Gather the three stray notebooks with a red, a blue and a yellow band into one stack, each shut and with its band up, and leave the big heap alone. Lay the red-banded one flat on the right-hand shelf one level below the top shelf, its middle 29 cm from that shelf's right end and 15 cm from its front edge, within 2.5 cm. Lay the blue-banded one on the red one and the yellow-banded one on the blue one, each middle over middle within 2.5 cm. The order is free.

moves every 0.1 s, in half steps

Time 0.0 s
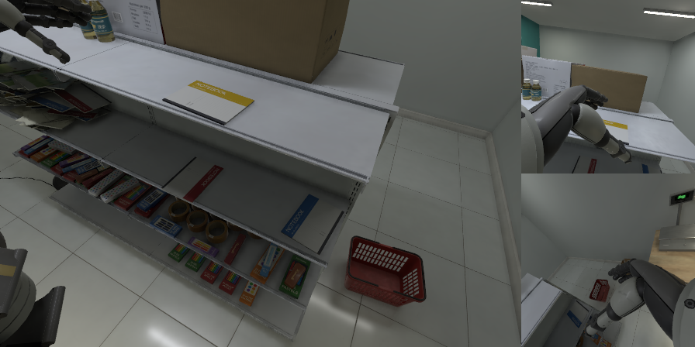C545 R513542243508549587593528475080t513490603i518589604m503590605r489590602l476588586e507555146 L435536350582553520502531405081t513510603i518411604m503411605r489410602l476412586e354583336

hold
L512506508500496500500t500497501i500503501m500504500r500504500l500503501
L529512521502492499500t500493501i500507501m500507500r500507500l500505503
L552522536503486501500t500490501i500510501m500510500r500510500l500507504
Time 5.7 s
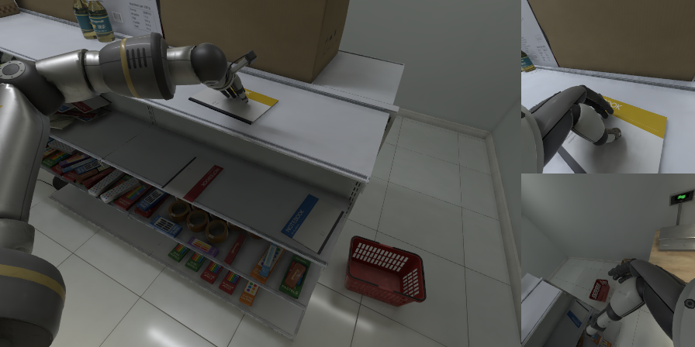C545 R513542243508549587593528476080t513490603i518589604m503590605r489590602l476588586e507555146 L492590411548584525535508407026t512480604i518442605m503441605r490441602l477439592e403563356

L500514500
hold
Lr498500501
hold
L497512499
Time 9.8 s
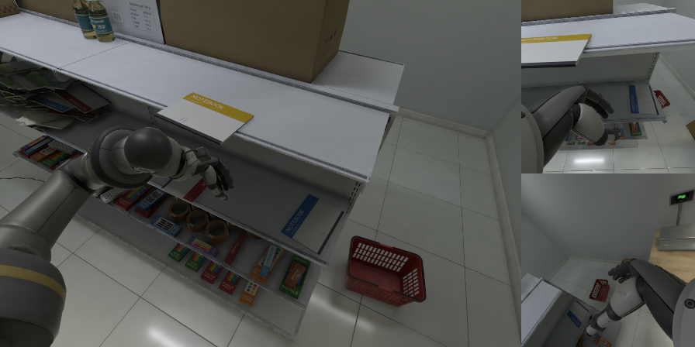C545 R513542243508549587593528476080t513490603i518589604m503590605r489590602l476588586e507556146 L485617347551583478485483402026t512480604i518442605m503441605r489441602l477439592e397622355

L480598542504490499500
L475592552504488499500
L468582563506488500500
L464572574509486501500
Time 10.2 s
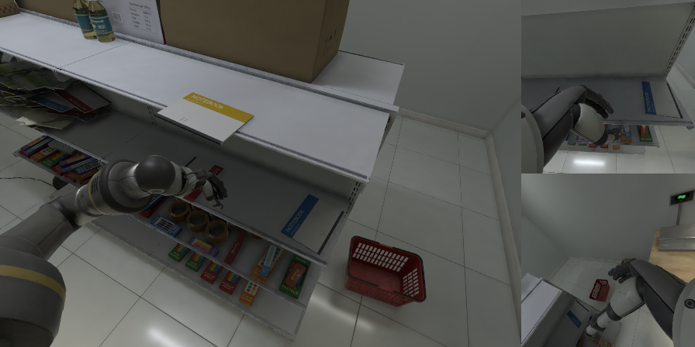C545 R513542243508549587593528476080t513490603i518589604m503590605r489590602l476588586e507556146 L480637359553583485493486401026t512480604i518442605m503441605r489441602l477439592e386639342

L462562581509484501500
L462554585509484501500
L461548590509482501500
L461546590509482501500
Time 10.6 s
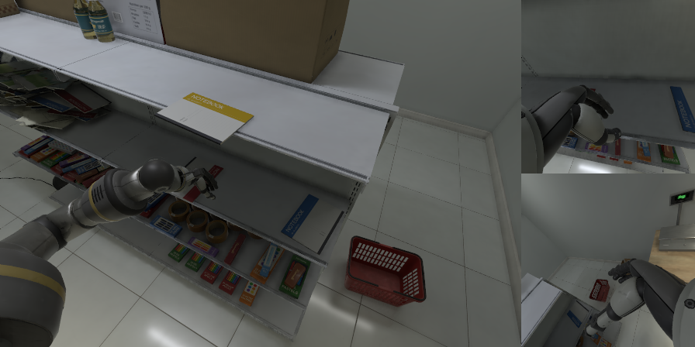C545 R513542243508549587593528476080t513490603i518589604m503590605r489590602l476588586e507556146 L471649378554584497505493400026t512480604i518442605m503441605r489441602l477439592e379645334

L460546588509482501500
L460548588509484501500
L459546590510484503500e498504494
L459546590510482503500e502502499
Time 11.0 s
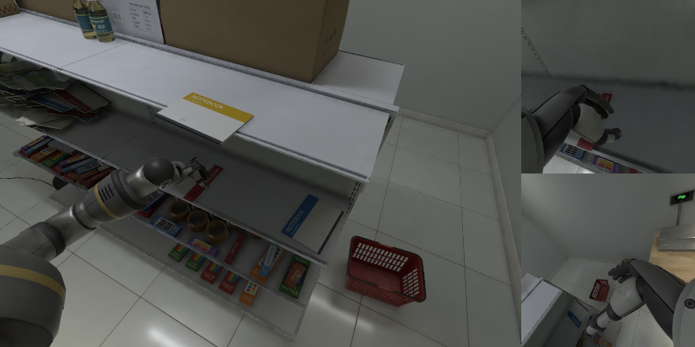C545 R513542243508549587593528476080t513490603i518589604m503590605r489590602l476588586e507555146 L462660399553585509517499402026t512480604i518442605m503441605r489441602l477439592e378647331

L460546588511482500500e510504503
L462546585511482500500e515504505
L470548573507486502500
L483550556504490500500
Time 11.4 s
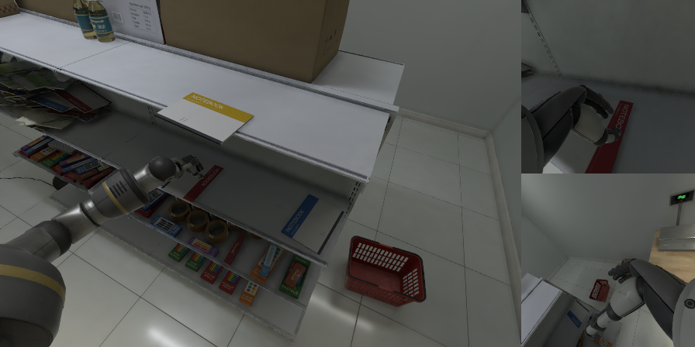C545 R513542243508549587593528476080t513490603i518589604m503590605r489590602l476588586e507555146 L454670417550584521529506405026t512480604i518442605m503441605r489441602l477439592e381647332

L494550534
L501546519
L504530509
hold
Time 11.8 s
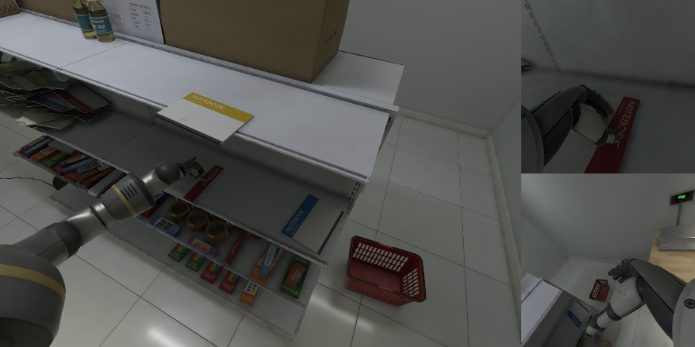C545 R513542243508549587593528475080t513490603i518589604m503590605r489590602l476588586e507555146 L454680423550584522531507405026t512480604i518442605m503441605r489441602l477439592e385649332

hold
hold
hold
L500510500
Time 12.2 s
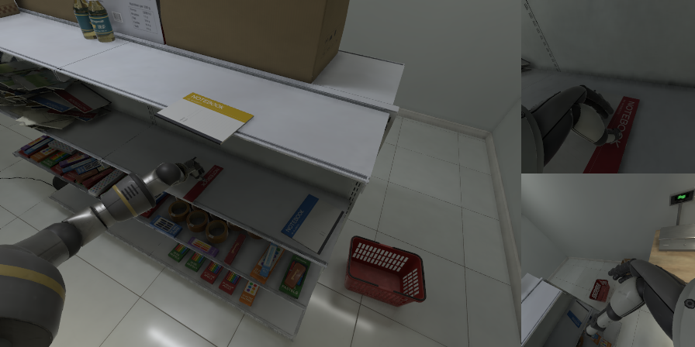C545 R513542243508549587593528475080t513490603i518589604m503590605r489590602l476588586e507555146 L454680423550584523531507405026t512480604i518442605m503441605r489441602l477439592e385649332

L500518500
L501520502
L504516500
L521512492r500499500
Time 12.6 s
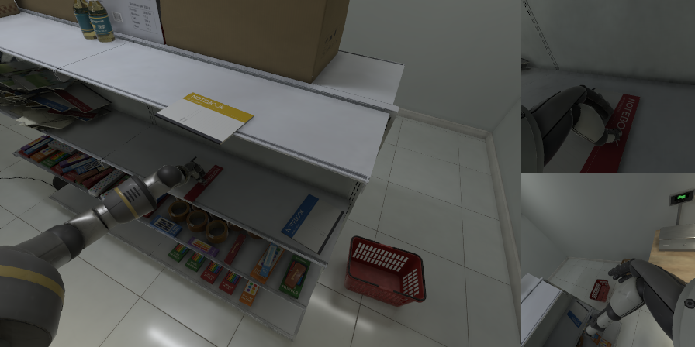C545 R513542243508549587593528476080t513490603i518589604m503590605r489590602l476588586e507555146 L454682423550584523532508405026t512480604i518442605m503441605r490442602l477439592e386650332

L543512484500500500500
L562512479e535514502
L572512475r500499501
L576510474
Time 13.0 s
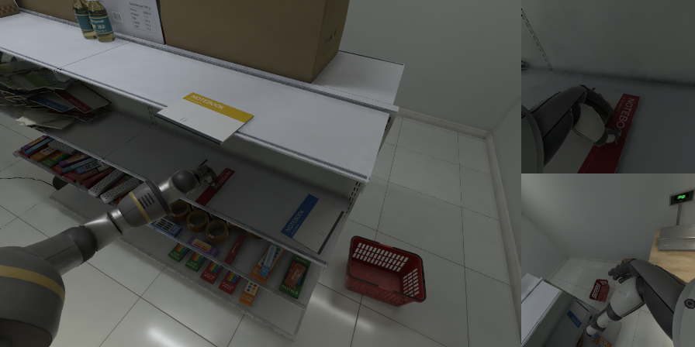C545 R513542243508549587593528475080t513490603i518589604m503590605r489590602l476588586e507556146 L468683419549584524532509405026t512480604i518442605m503441605r490440601l477439592e393653332

L576510474
L576510474
L576510474r499501501
L577510473
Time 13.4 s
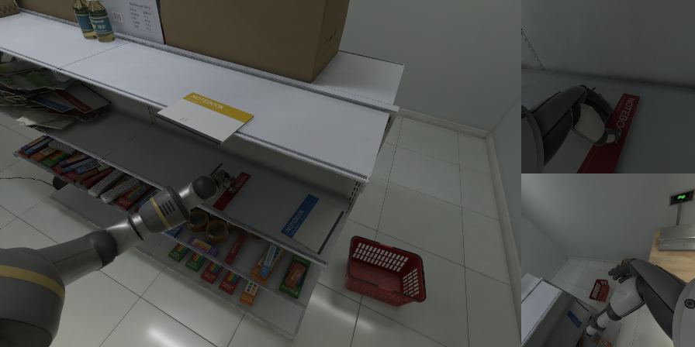C545 R513542243509549587593528475080t513490603i518589604m503590605r489590602l476588586e507555146 L484682413549584524531509405026t512480604i518442605m503441605r490440602l477439592e405656332

L577512473e557506498
L576512474r499502501
L575512472
L577512471r498502501
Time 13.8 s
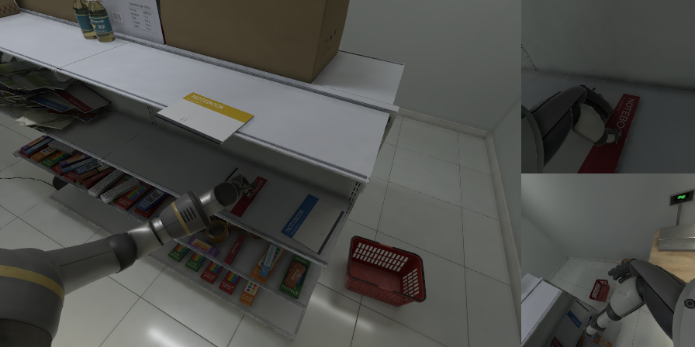C545 R513542243509549587593528475080t513490603i518589604m503590605r489590602l476588586e507555146 L498682408549584524532509406026t512480604i518442605m503441605r490440602l477439592e418657331

L577512473
L577512473
L573514472
L562514477
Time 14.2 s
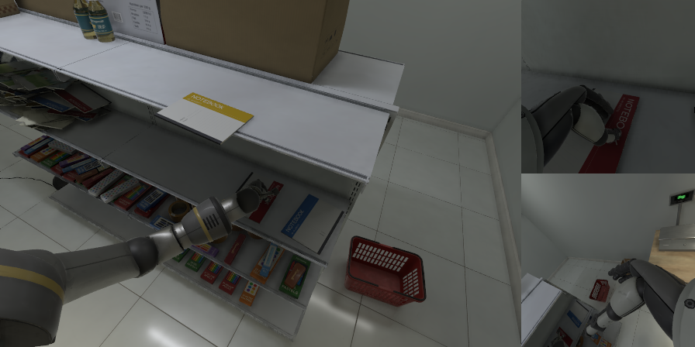C545 R513542243509549587593528475080t513490603i518589604m503590605r489590602l476588586e507555146 L515682402549584524532509406026t512480604i518442605m503441605r489441602l477439592e432657328

L545512483
L526502490
L509492495
L504484499r501500500e498496507
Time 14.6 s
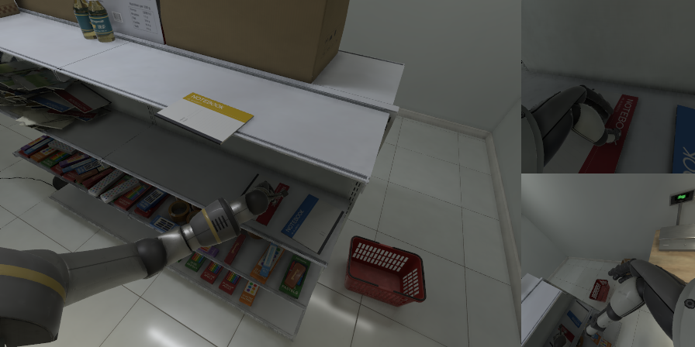C545 R513542243508549587593528475080t513490603i518589604m503590605r489590602l476588586e507556146 L520681400549584523531508405026t512480604i518442605m503441605r488442603l477439592e437656327

L500480500e497494510
Lr501499499
hold
hold
L500500500
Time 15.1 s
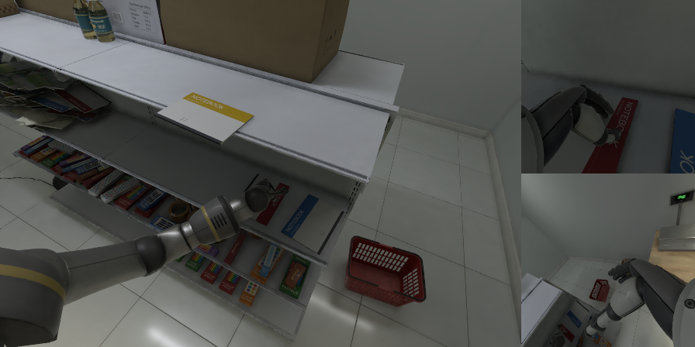C545 R513542243508549587593528476080t513490603i518589604m503590605r489590602l476588586e507555146 L520679401550584523532507405026t512480604i518442605m503441605r489441602l477439592e437655328

L503498497
L517492487502500495500
L536486476507498489500
L558482461508498488500
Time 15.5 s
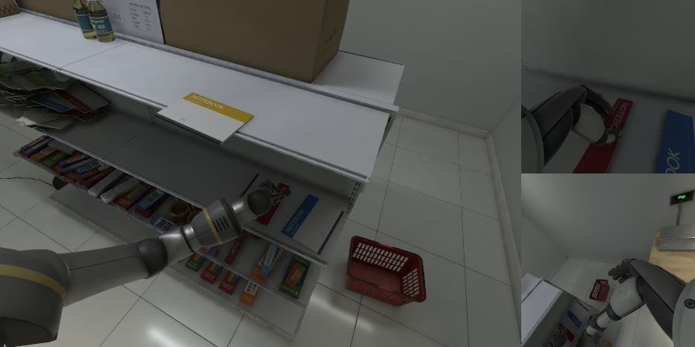C545 R513542243508549587593528475080t513490603i518589604m503590605r489590602l476588586e507555146 L524677398553581525532508406026t512480604i518442605m503441605r489441602l477439592e439656326

L573480451508498488500
L583484447504502494500
L586490446500508500500
L585500447498514505500
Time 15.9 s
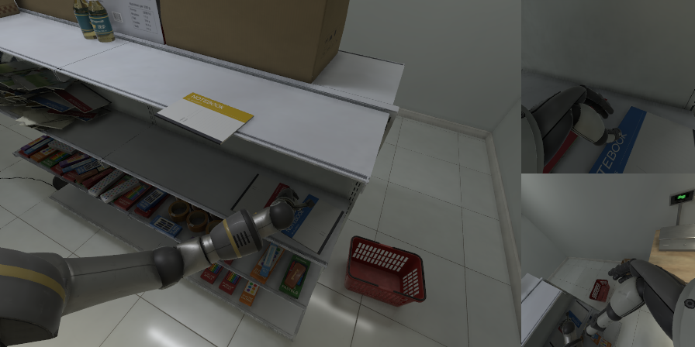C545 R513542243508549587593528475080t513490603i518589604m503590605r489590602l476588586e507555146 L541674387557578527531510405026t512480604i518442605m503441605r489441602l477439592e451654320

L581510448495522510500
L566520460493528511500
L549524471495528510500
L532522482497522508500
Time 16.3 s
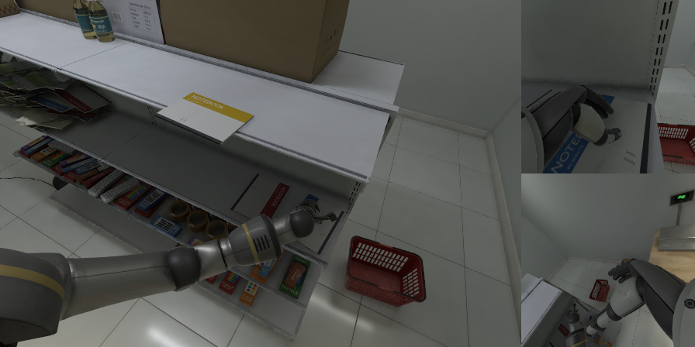C545 R513542243508549587593528475080t513490603i518589604m503590605r489590602l476588586e507555146 L556678377554583514512508401026t512480604i518442605m503441605r489441602l477439592e461649318

L519514488498516505500
L509508495
L502502499500502500500
hold
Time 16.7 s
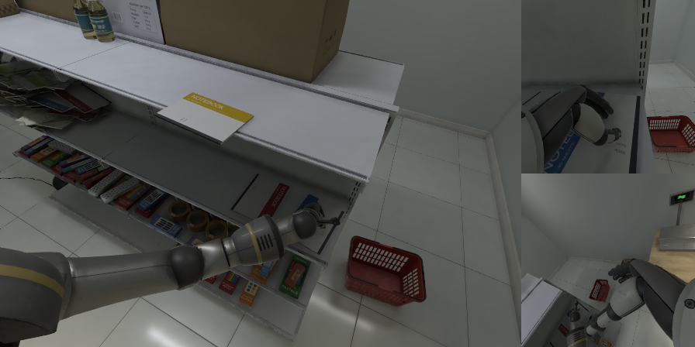C545 R513542243508549587593528475080t513490603i518589604m503590605r489590602l476588586e507555146 L559680375553584509505508400026t512480604i518442605m503441605r489441602l477439592e462648318

hold
L500510500
L500520500
L500524500
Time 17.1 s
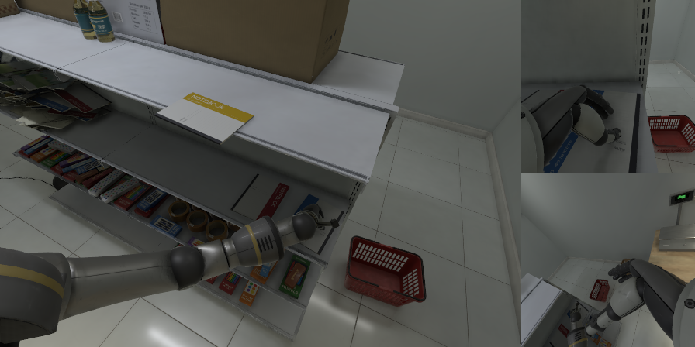C545 R513542243508549587593528475080t513490603i518589604m503590605r489590602l476588586e507555146 L559682375553584509505508400026t512480604i518442605m503441605r489441602l477439592e462648318

L497520499
L492516484e485514499
L484516468
L474514454
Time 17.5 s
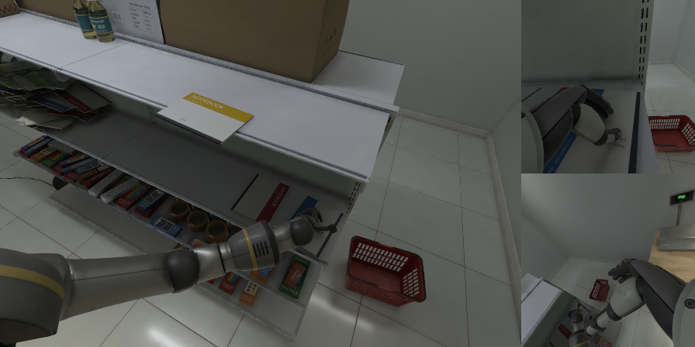C545 R513542243508549587593528476080t513490603i518589604m503590605r489590602l476588586e507556146 L556683371554584510504509400026t512480604i518442605m503441605r491439602l477439592e460651317

L470514443r499502501
L468514439r499503501
L471514440
L476516453r498504500
